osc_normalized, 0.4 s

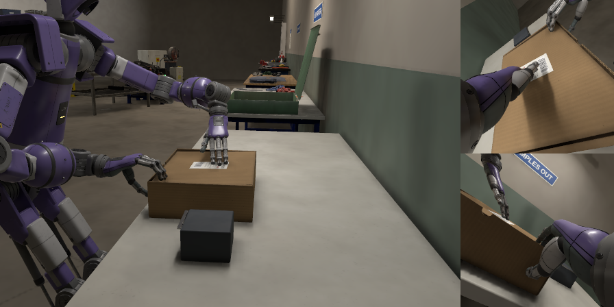R 374 -141 882, 73 1 -69, 69 0 73, 60, tips 15 9 125, 21 84 125, 4 85 126, -13 85 122. L 516 94 903, -1 11 -99, -17 98 11, 26, tips 55 -104 74, 23 -137 104, 4 -152 102, -17 -141 102. Base. Camera 685 -1187 1251, -9 96 -25, 100 9 1

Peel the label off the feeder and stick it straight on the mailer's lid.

[0.000, 0.000, 0.000, 0.000, 0.000, 0.000, 0.07, 0.000, 0.000, 0.000, 0.000, 0.007, 0.006, 0.000, 0.000, 0.000, 0.000, 0.000, 0.000, -0.098, 0.010, -0.004, -0.005, 0.002, -0.084, 0.52, 0.000, 0.000, 0.000, 0.006, -0.005, -0.005, -0.004, -0.006, -0.003, 0.000, 0.000, 0.000, 0.000, 0.000, 0.000]
